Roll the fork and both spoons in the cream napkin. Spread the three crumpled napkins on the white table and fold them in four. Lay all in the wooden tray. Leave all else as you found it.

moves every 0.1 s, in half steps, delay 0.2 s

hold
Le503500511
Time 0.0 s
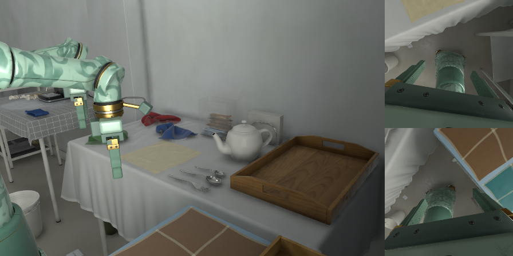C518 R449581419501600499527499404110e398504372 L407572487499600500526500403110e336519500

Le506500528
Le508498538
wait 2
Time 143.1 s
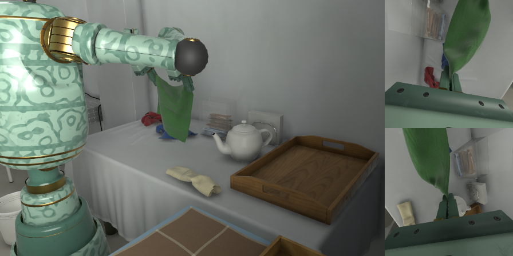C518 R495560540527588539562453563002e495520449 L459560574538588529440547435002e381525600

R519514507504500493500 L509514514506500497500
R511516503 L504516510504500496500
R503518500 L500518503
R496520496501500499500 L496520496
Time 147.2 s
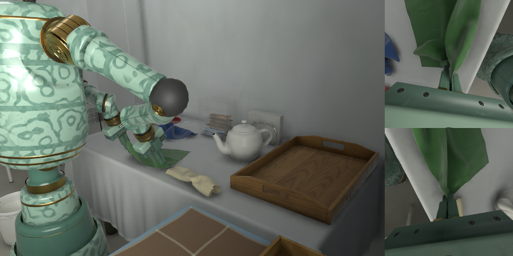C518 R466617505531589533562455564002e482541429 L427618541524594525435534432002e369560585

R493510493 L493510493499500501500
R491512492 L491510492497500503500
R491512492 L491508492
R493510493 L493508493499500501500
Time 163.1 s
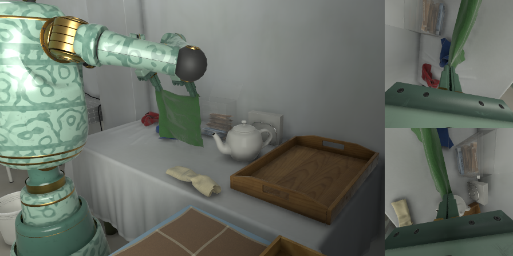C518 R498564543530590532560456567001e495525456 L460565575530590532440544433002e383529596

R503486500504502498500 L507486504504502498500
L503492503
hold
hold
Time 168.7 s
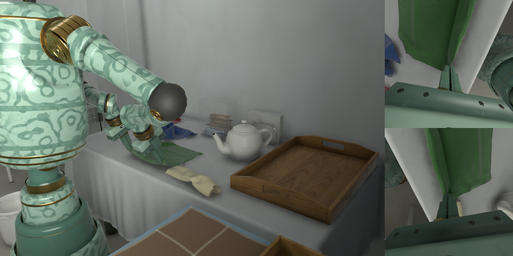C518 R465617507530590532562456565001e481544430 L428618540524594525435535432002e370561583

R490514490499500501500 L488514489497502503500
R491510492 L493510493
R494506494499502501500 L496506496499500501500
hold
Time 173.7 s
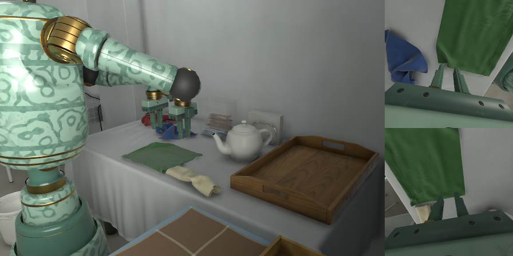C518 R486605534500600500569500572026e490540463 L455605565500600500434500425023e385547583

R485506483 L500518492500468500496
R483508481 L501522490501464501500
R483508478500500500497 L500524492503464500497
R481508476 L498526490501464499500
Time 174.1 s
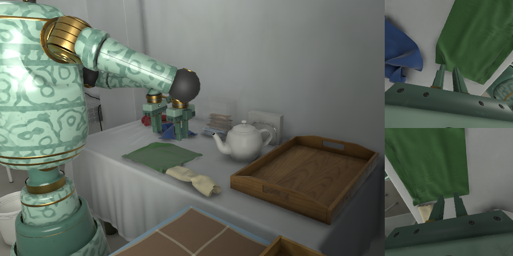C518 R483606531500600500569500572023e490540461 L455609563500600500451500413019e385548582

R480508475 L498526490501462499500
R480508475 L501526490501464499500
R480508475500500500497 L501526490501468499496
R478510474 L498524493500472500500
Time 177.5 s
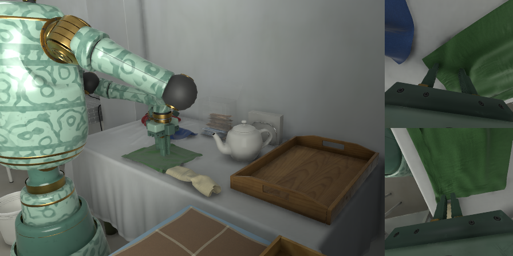C518 R468613512500600500569500572010e487542445 L455626563500600502500502400048e386553573

L497502511500500500509
L497502514
L499502513501500501509
L499502513
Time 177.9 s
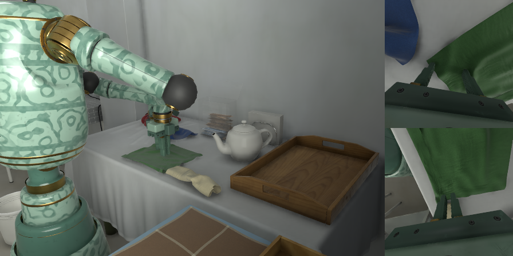C518 R468613512500600500569500572010e488542445 L455626565500600502500502400066e385553574

L499502513
hold
hold
hold
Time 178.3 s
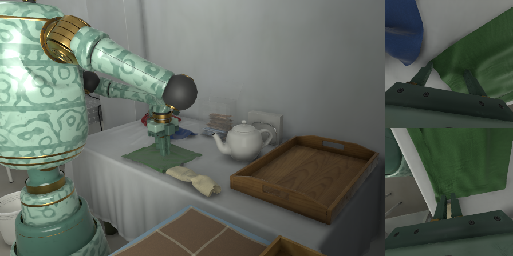C518 R468613512500600500569500572010e487542445 L455626567500600502500502400075e386553575

L497496503503500500497
L497490503
L499482499
L498476496
L498474496
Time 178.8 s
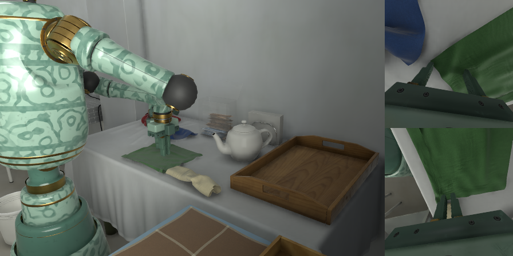C518 R468613512500600500569500572010e488542445 L455625568500600503500503400072e385553576

L497474494
L497480494
L497486494500500500490
L493492490500502500500
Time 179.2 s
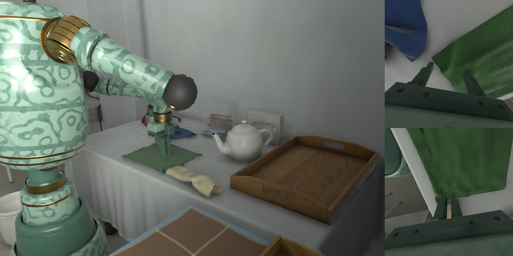C518 R468613512500600500569500572010e488542445 L455620567500600503500503400072e384552578

L487496488499508501491
L481500482499514501500
L478500476499520501493
L472502471499528501500
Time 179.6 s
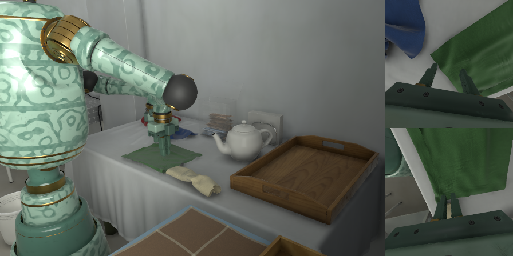C518 R468613512500600500569500572010e487542445 L453618565500600503498503400054e383553579

L468502467497532500493
L465502464497534500500
L464500463497536503492
L464500463497538503500
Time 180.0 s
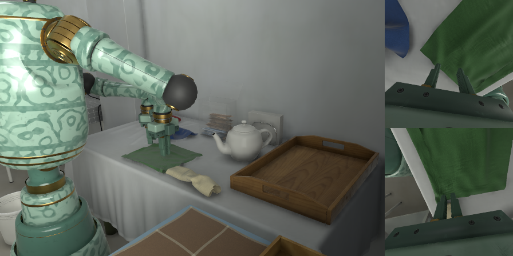C518 R468613512500600500569500572010e487542445 L448618559500600502479502402040e379555581

L465502461497538503492
R500502500 L465502464499536501500
R500504500 L468502467497532500493
R501512501499500501500 L472502471497528500500
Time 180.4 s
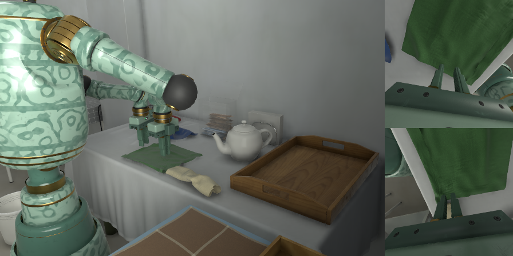C518 R468613512500600500569500572010e488542445 L440618551499600500452499412024e375558582

R506518503497500503500 L478502476499524501493
R506522503 L483502483499518501500
R504522501499500501500 L488502489499512501500
R501520501 L494506494
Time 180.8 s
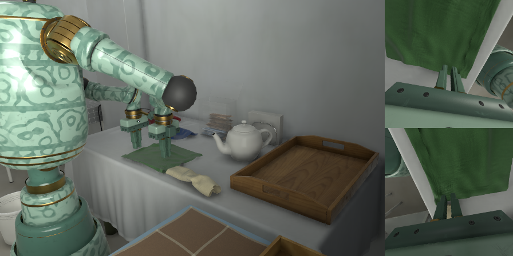C518 R469616513499600499569502572010e487543446 L434619545499600499435498424010e373560583

R501518501 L500510497
R500518500 L500516500
R499520499 L500520500
R499518499 L499520499
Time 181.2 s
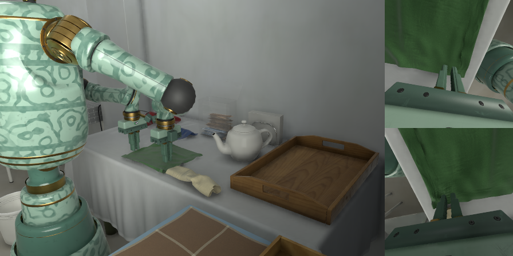C518 R470620513498600498569503572010e486545447 L433620543498600498431498428010e372560582

R500514500 L500518500
R500510500 L500516500
R499508501 L500512500
hold
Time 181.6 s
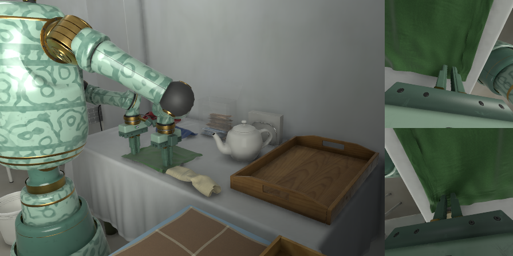C518 R470624513498600498569503572010e485547447 L433625543498600498431497428010e372562581

R499502499
L499502501500500500497
L497502500500500500495
L499502499500500500505
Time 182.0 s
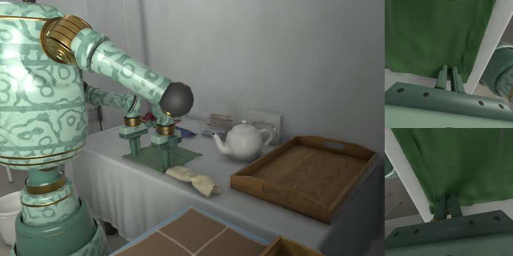C518 R470625513498600498569502572010e485547448 L433626543498600498431498428010e372562580

hold
hold
R496502496500500500508 L497502497499500501508
R493502493500500500516 L494502494499500501515
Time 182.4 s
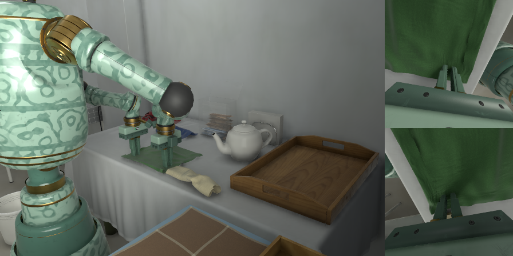C518 R470625513498600498569502572010e485547447 L433626543499600499431498428010e371562580

R494502492 L493502493
R494502492499500501508 L493502493500500500508
R491502492 L491502492
R491502492499500501508 L490502493500500500507
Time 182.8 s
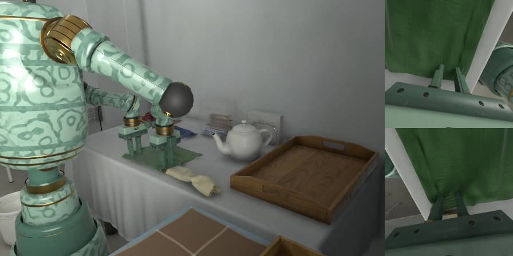C518 R469625512499600499569502572026e485547447 L432626543498600498431498428025e371563580

R490502490 L490502493
R493502490500500500508 L493502493499500501508
R493502490 L493502493
R494502492499500501508 L493502493499500501507
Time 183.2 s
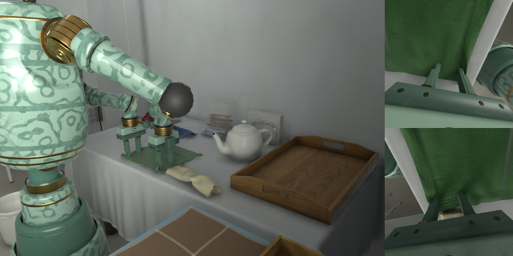C518 R467625511498600498569502572043e485547446 L431626541499600499431498428040e370563580

R491502492 L493502493
R491502492499500501508 L493502493500500500508
R491502489 L491502492
R493502490499500501508 L493502493499500501507
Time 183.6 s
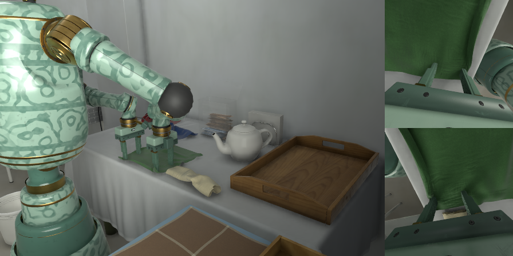C518 R466625510499600499569502572059e485547445 L430626540499600498431498428055e370563580

R493502490 L493502493
R491502492499500501508 L493502493499500501508
R490502490 L491502492
R493502493 L493502493499500501497
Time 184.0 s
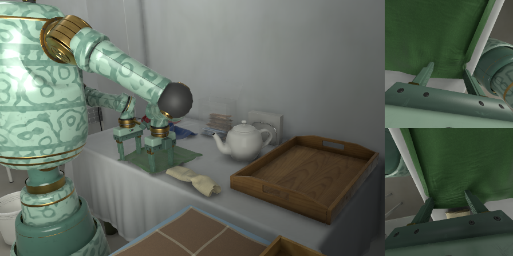C518 R465625508498600499569502572075e484547443 L428626539499600498431498428070e370564580

R496502493 L493502496
hold
hold
hold
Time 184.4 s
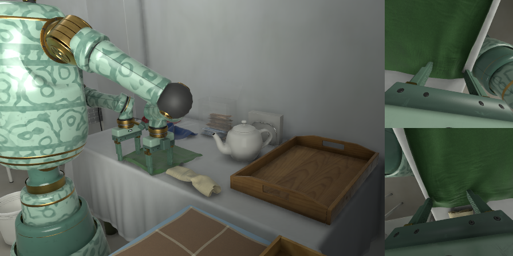C518 R463625507498600499569502572083e484546443 L427626538499600498431498428076e369564580

hold
L499502499500498500503
hold
L499502499499500501500
L499502499499500501497
R499498499500500500500 L499498499
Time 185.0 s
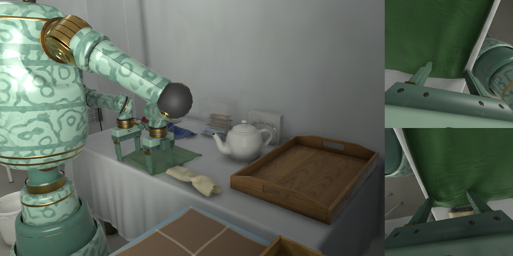C518 R463625507498600499569502572083e484546442 L427626538499600499431498428079e369564580

R499490499 L499490499500500500500
R499478499 L499480499
R499468499501500499500 L499470499501500499500
R500464500 L500464500
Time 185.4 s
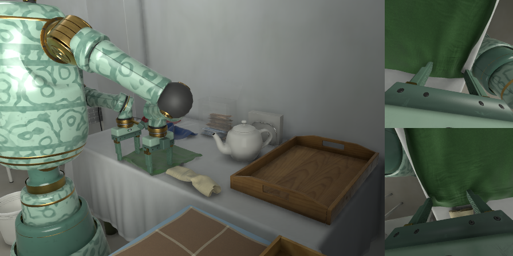C518 R463623506498600499569502572083e484546442 L427624537499600499431498428076e369564580

R500466500501500499500 L500466500501500499500
R501472501501500499494 L501472501501500499497
R504478504 L504476504
R509480511500500500494 L510478513501500501494
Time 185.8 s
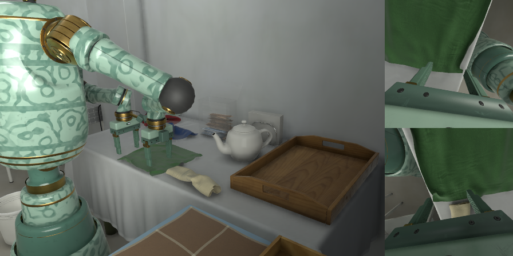C518 R463616506500600500569500572083e486543441 L427617537500600500431500428074e370562583

R515482519 L517480519
R522482526500500500494 L526482525500500500495
R526484531 L530482529
R529484533500500500494 L533482535500500500494
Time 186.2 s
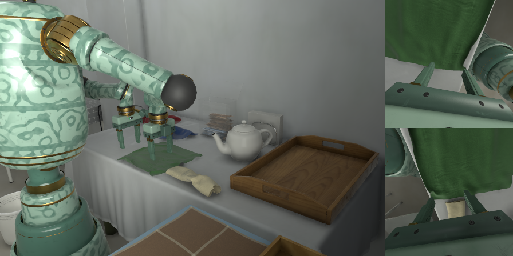C518 R466612509500600500569500572064e487541442 L430613541500600500431500428062e372559584

R533484537 L536482537
R535484542500500500494 L539482540500500500495
R535486542 L542484543
R533488540500500500494 L542484543500500497494
